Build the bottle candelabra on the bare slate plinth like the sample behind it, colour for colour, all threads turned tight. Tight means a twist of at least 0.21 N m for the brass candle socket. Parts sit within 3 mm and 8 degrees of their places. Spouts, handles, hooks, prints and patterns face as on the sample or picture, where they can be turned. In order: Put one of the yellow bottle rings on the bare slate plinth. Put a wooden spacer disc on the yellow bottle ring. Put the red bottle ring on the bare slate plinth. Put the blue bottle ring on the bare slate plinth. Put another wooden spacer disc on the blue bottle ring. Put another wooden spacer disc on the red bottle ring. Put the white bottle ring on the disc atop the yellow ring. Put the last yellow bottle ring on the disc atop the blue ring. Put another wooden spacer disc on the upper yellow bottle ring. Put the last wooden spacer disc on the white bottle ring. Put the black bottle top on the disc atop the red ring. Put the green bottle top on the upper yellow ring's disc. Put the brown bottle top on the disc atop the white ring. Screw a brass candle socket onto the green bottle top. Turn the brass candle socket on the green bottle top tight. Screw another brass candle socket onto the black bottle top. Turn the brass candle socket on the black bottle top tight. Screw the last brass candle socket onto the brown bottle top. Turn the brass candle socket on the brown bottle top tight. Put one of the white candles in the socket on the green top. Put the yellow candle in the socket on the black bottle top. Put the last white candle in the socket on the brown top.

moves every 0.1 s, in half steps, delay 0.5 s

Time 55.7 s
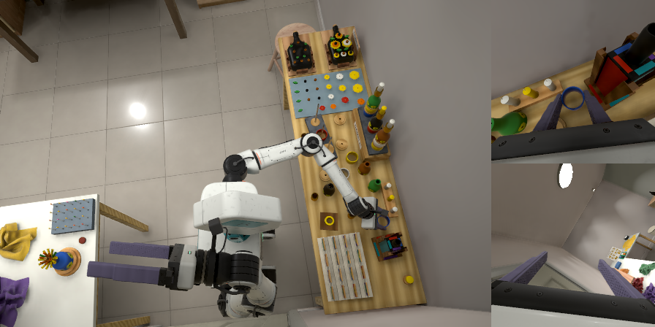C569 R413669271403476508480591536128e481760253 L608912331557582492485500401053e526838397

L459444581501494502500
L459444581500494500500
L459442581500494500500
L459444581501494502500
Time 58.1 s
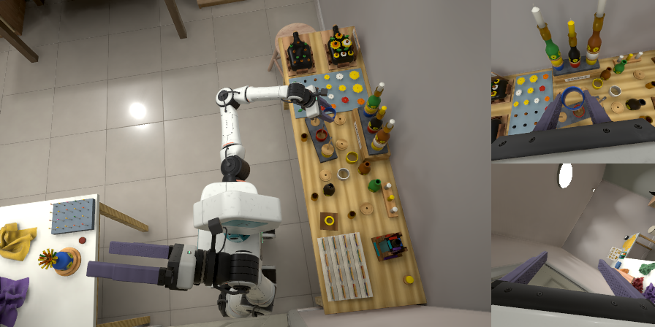C569 R413669271403476508480591536128e482760253 L551863442557582505509500400053e442838444

hold
hold
hold
L502518499498498501500
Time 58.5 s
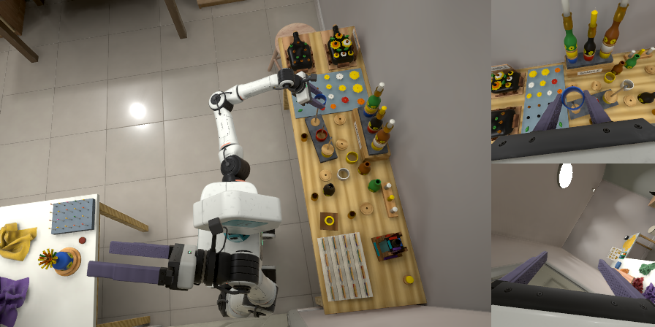C569 R413669271403476508480591536128e482760253 L544865455557582506511500401053e437840443

L504540499
L502566499
L500584500e477512493
L498594501e479514492
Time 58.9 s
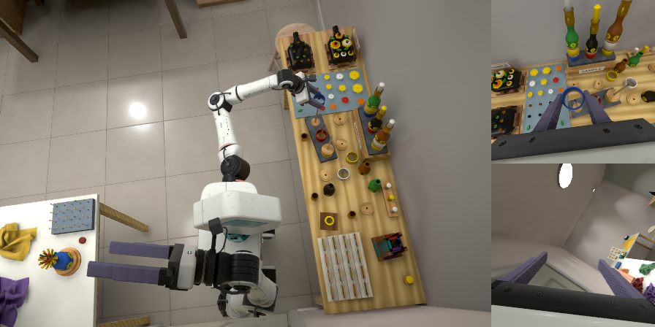C569 R413669271403476508480591536128e482760253 L543866456557582507511501401053e436840443

L500596500499500498500e486510494
L500598500
L499596498
L498586501
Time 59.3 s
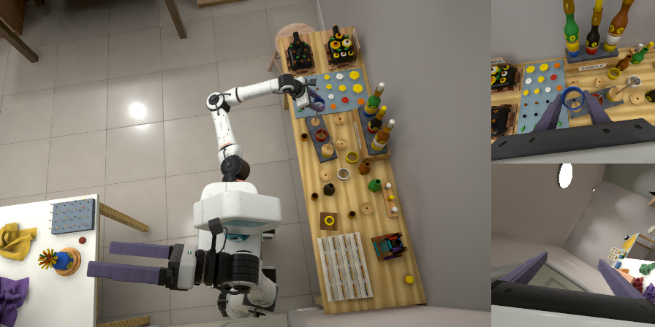C569 R413669271403476508480591536128e482760253 L544880456556582507512500401053e433841442

L498574501e507500502
L500552500e507504502
L500530500
L500518500
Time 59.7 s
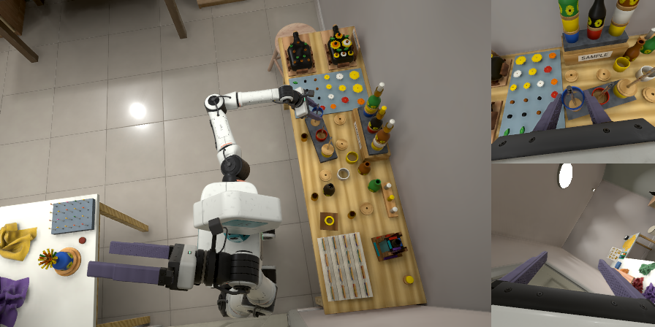C569 R413669271403476508480591536128e482760253 L544901456557582506512500401053e431841441

L500516500
L500508500
hold
hold
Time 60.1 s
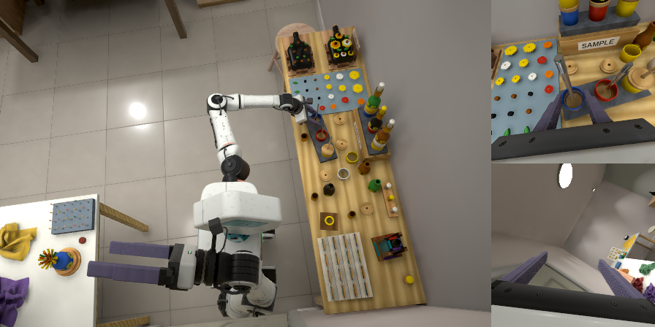C569 R413669271403476508480591536128e481760253 L544913456557582506512500401053e433841442

hold
L500504500500500500513
hold
hold
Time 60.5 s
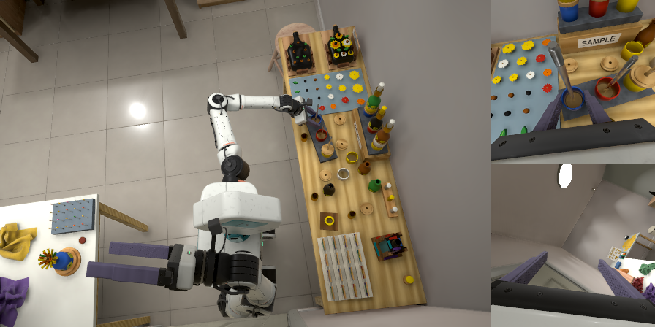C569 R413669271403476508480591536128e481760253 L544915456557582507512500401053e433841442

hold
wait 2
L500486500
L500466500
L500440500
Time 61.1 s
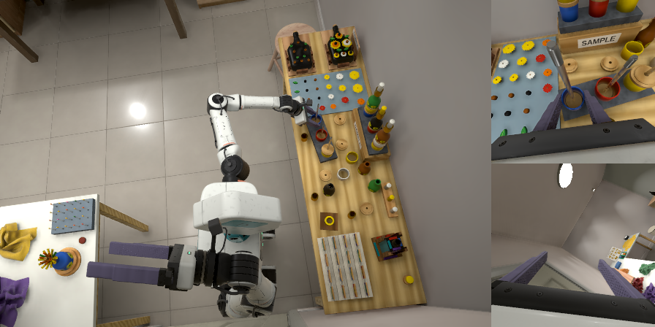C569 R413669270403476508480591536128e481760253 L544915456557582507512500401059e433841442

L500414500499498503500e491504497
L500400500e497504499
L500394500501498502500e507498502
L499394498e514498504
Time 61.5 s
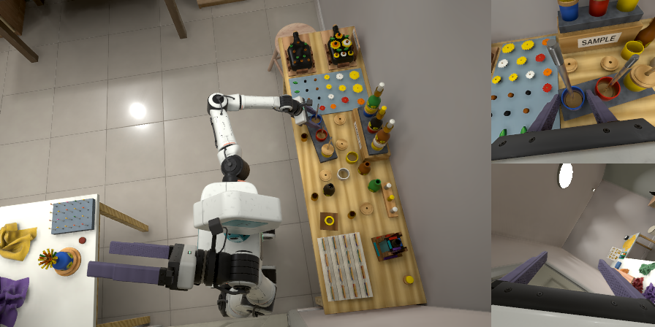C569 R413669271403476508480591536128e481760253 L544913456557582507512500401066e432841442

L503396495499498503500e521492508
L510402484499498503500e533488510
L516416465499498504500e546486512
L528434443
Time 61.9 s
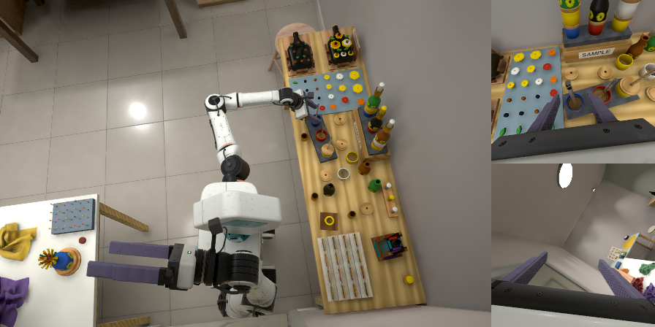C569 R413669271403476508480591536128e482760253 L544894456556582507513500401066e431841441

L538460423501498502500
L543480411501498502500
L545494406499498503500
L545500406499498504500
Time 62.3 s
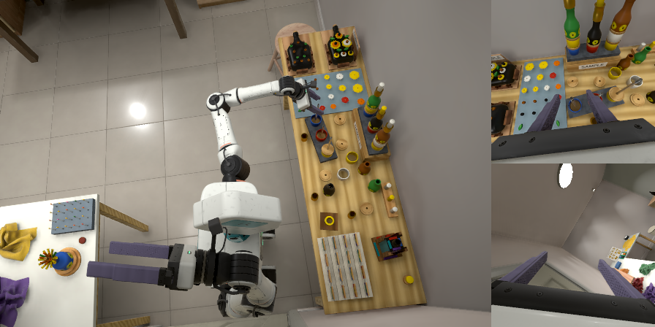C569 R413669271403476508480591536128e482760253 L545872453555583508514500401066e438839443

L547502405499498503500
L546506403499496503500
L545514406
L544524408499498503500
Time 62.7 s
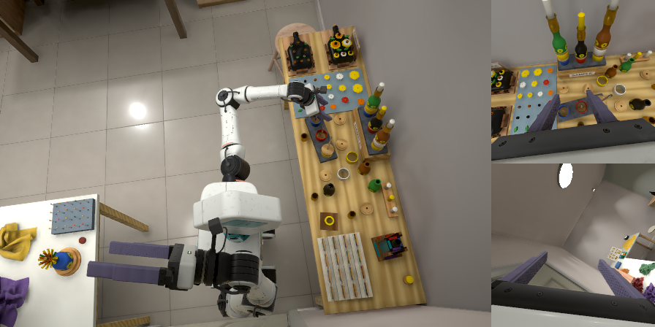C569 R413669271403476508480591536128e482760253 L553864436553584509516500401066e450834445

L543534411499498503500e579476479
L539544414499498503500
L539552418499498503500
L537560421499498503500
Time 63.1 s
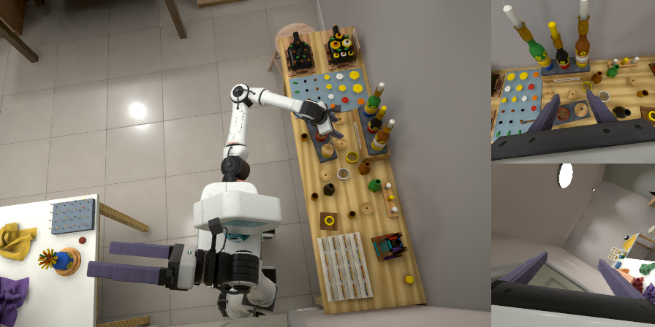C569 R413669271403476508480591536128e482760253 L563865415551586510518500402066e468828444

L538562423498498501500
L536562423498498501500
L536562421499498503500e575506446
L537562421499498503500
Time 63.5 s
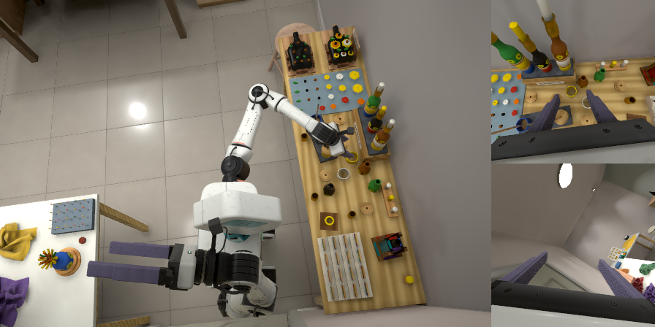C569 R413669271403476508480591536128e482760253 L571872398549587510520500402066e482824440

L538560423
L536560423498498501500
L536560423
L536560423500500500500
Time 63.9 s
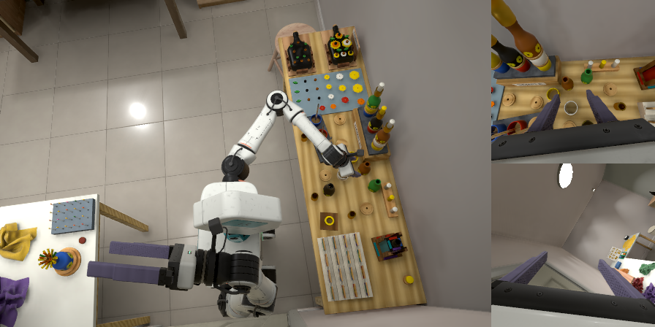C569 R413669271403476508480591536128e482760253 L579885381547588511522500402066e499825431

L534558428501500502500
L526548443
L516538465e516514465
L508524485497500499500
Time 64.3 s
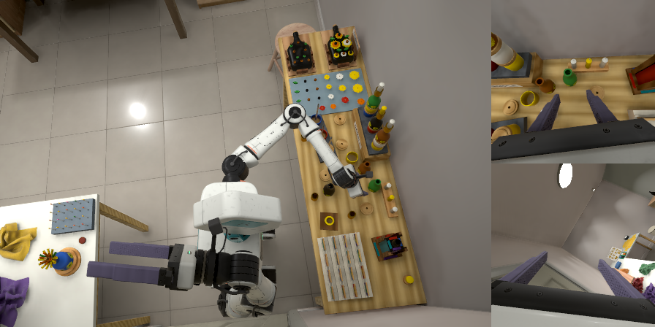C569 R413669271403476508480591536128e481760253 L588901361545589511524500403066e517831413

hold
hold
hold
hold
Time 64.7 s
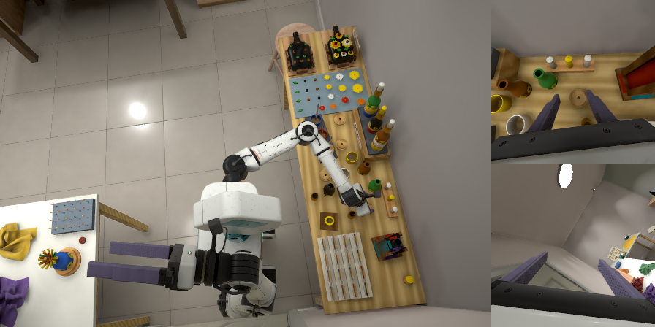C569 R413669271403476508480591536128e482760253 L594912347544589512525501403066e525836400

L498512501
L498524501
L498532501
L501534502
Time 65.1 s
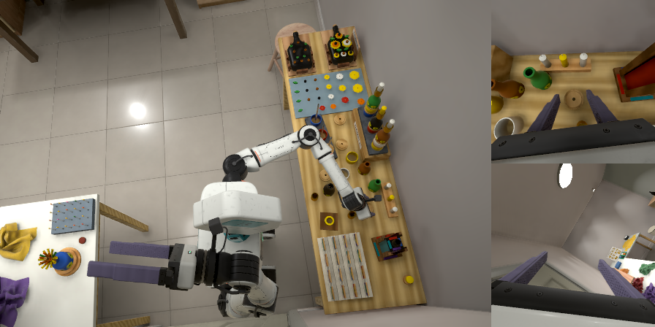C569 R413669271403476508480591536128e482760253 L595914346544589511525500403066e525837400

L500530500
L497522499
L500510500
hold
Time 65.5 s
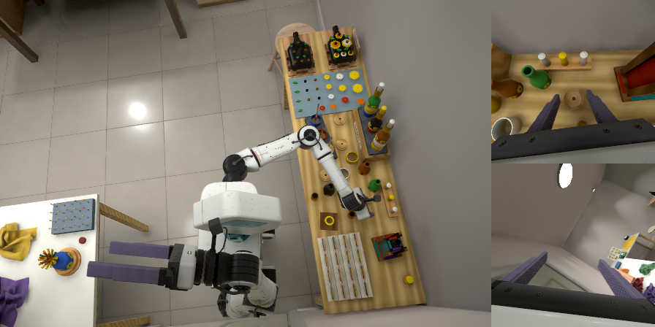C569 R413669271403476508480591536128e482760253 L595917346544589511525499403066e525838400

L500500500
L500500500502500499460
L500500500502500499460
L500500500500500500460
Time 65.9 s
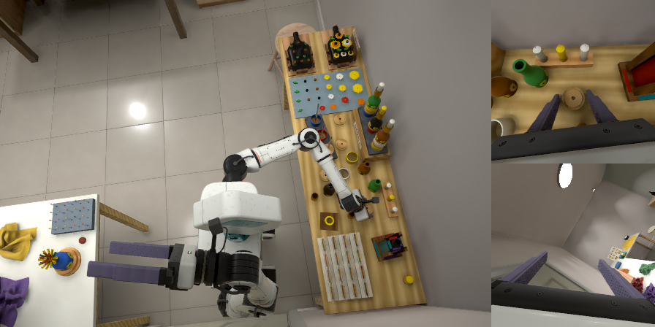C569 R413669271403476508480591536128e482760253 L595923346544589511525500403066e525841399

L500500500500500500460
L500496500500500500490
L500478500500500500490
L497456505500500500490
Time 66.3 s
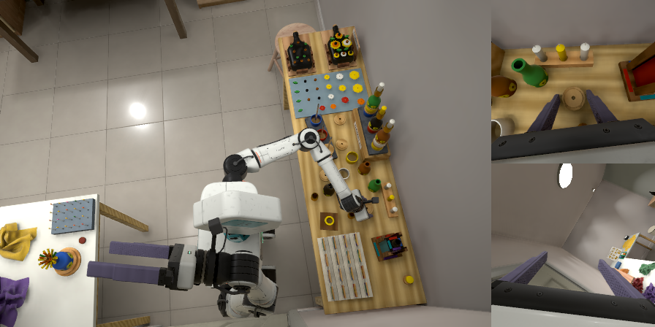C569 R413669271403476508480591536128e482760253 L595924346544589511525500403066e525842399

L490444522
L480442542501502502500
L471438560
L465436572500502500500e452460572
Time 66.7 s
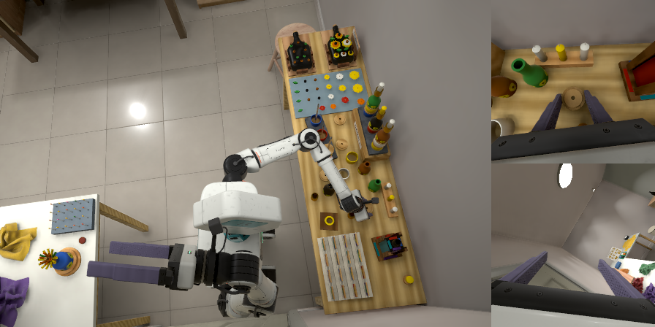C569 R413669271403476508480591536128e482760253 L595923346544589511525500403057e525841399

L464436577500502500500
L463438579501502502500
L463436579501502502500
L462436577501504502500
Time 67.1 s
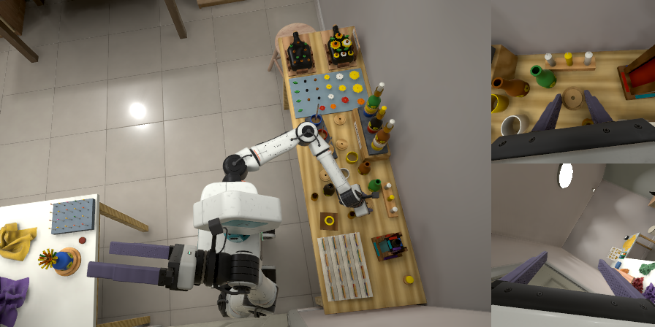C569 R413669271403476508480591536128e482760253 L592911353544589511524500403057e520834409

L464436577
L464436579500502500500
L464434579500504500500
L462436577
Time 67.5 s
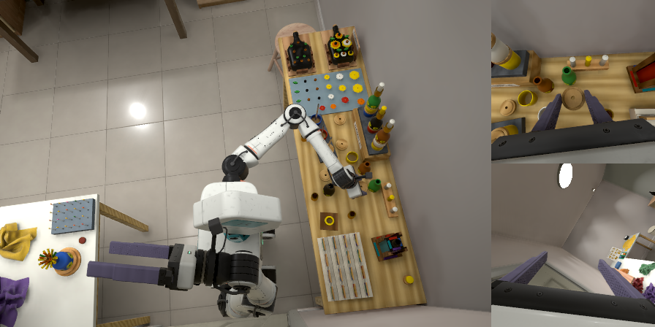C569 R413669271403476508480591536128e482760253 L584897370545589510522500402057e507827424

L461442580501502502500
L462448584501504502500
L459456589
L456466592500502500500
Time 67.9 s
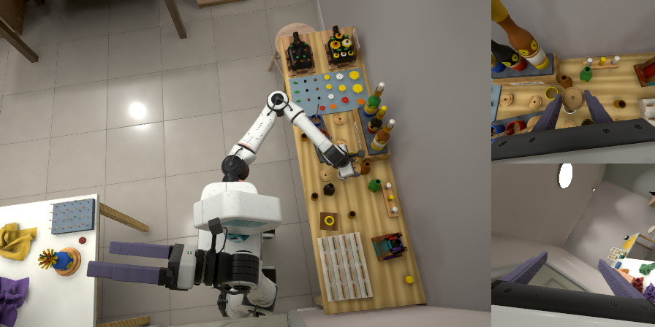C569 R413669271403476508480591536128e482760253 L576882387545589509519500402057e491825436

L455480594500502500500
L455490596502502499500
L455496596502504499500
L454500597
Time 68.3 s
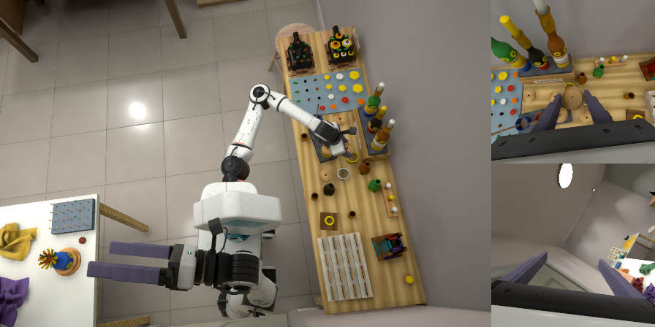C569 R413669271403476508480591536128e482760253 L567870405545589507516500401057e475826442

L454500599501502502500
L455500596501502502500e455522496
Re498500501 L459500587e463524497
L463502575
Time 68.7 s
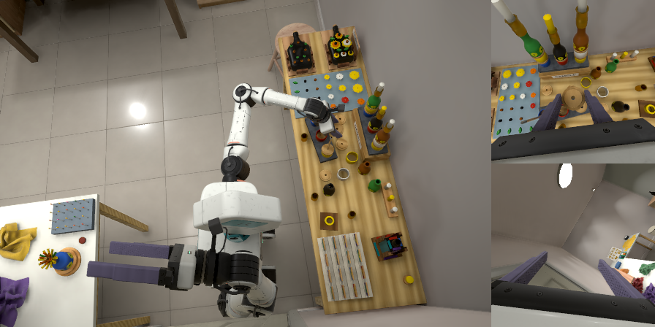C569 R413669271403476508480591536128e482760253 L557866425545589506514500401057e458831445

L476512550
L489522525
L499516509
L499506503500502500500
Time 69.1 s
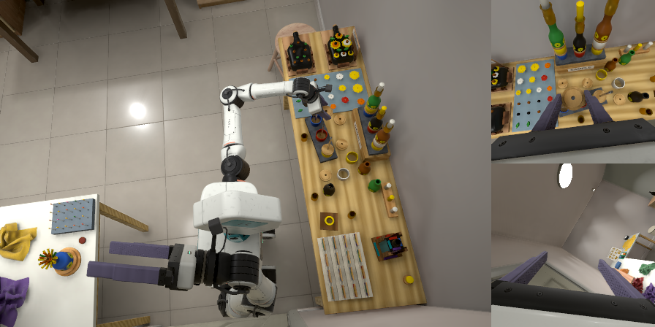C569 R413669271403476508480591536128e481760253 L548866447545589505512500401057e447836445

hold
hold
L501508497
L503518497500498500500
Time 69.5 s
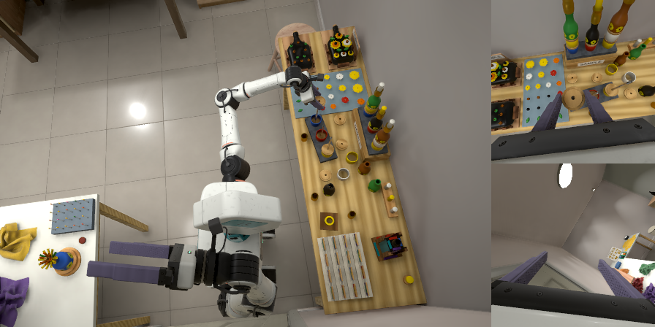C569 R413669271403476508480591536128e482760253 L543869456545589506512500401057e444837444

L501524497
L499526498
L500526500
L500522500
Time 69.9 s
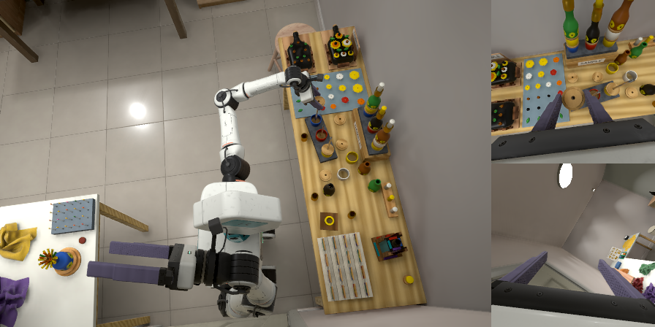C569 R413669271403476508480591536128e481760253 L543869456545589505511500401057e443837444

L500512500
L500504500
hold
hold
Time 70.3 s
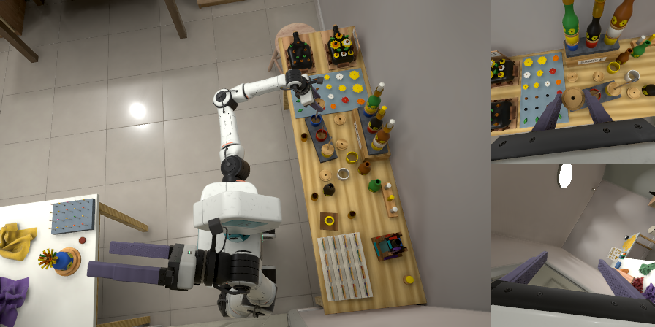C569 R413669271403476508480591536128e481760253 L543875455545589505512500401057e442837444

L500518500
L500538500
L500562500
L500580500e486510496
L500588500
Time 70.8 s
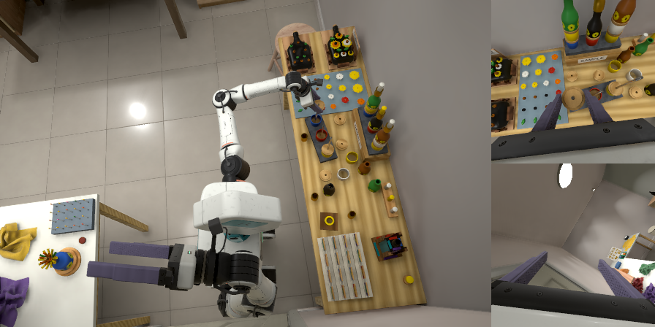C569 R413669271403476508480591536128e481760253 L543877455545589505512500401057e441837444

L500586500
L500572500
L500552500
L498534501
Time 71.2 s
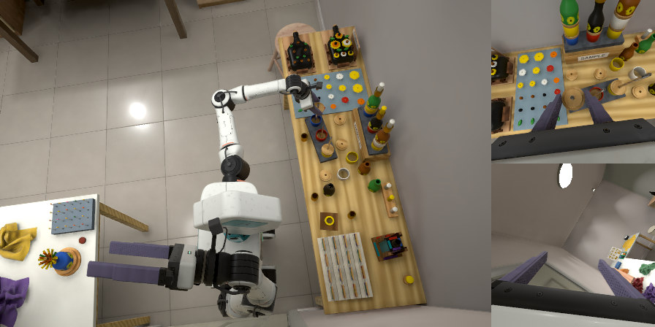C569 R413669271403476508480591536128e481760253 L543885455545589505512500401057e440837444

L500522500
L500518500
L500514500
L500508500
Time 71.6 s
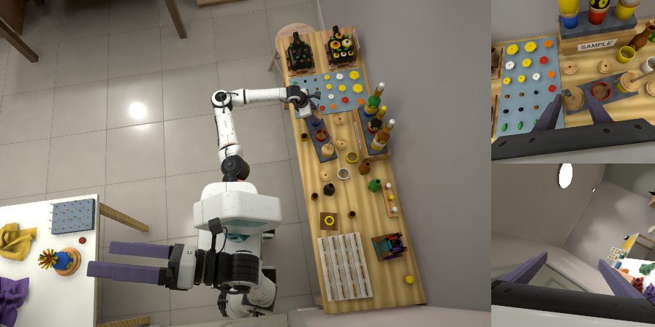C569 R413669271403476508480591536128e482760253 L543904455545589505512500401057e439838443

hold
L498502501500500500500
hold
L500504500500500500512
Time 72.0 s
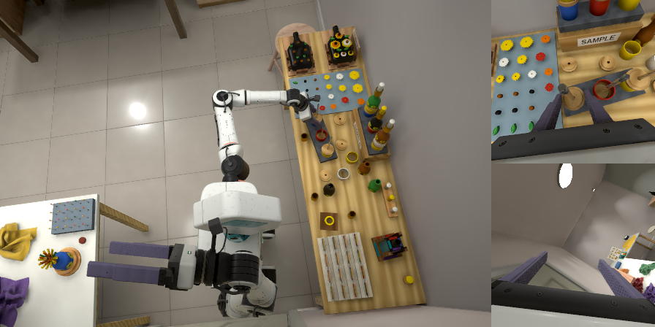C569 R413669271403476508480591536128e482760253 L543909455545589505512500401057e439837444

hold
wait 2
L500500500
hold
L500496500
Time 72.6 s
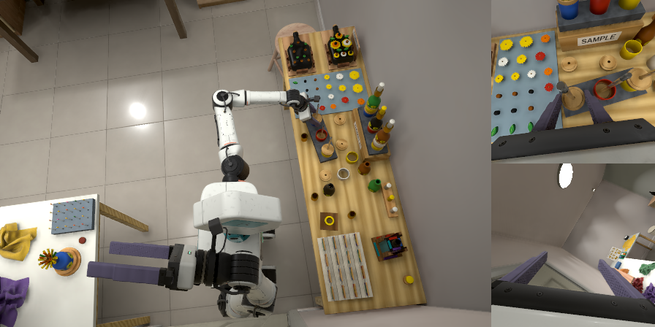C569 R413669270403476508480591536128e482760253 L543910456546589506512500401057e439837444

L497484499
L491466497e486508496
L472450490500504500500e465516490
L456442481500508500500
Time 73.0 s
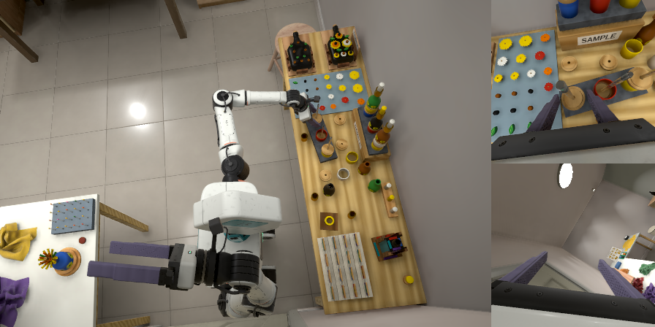C569 R413669271403476508480591536128e482760253 L543910456545589505512500401069e439837444

L458434461500510500500
L475426441500514500500
L498426427501516502500
L517430421499516503500e526500510
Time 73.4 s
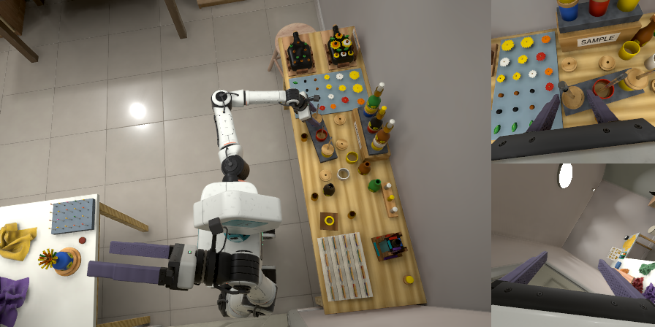C569 R413669271403476508480591536128e482760253 L542905455545589505512500401069e435839443

L525434416498516501500
L527436416498518501500
L528442411500518500500
L529448409500518500500
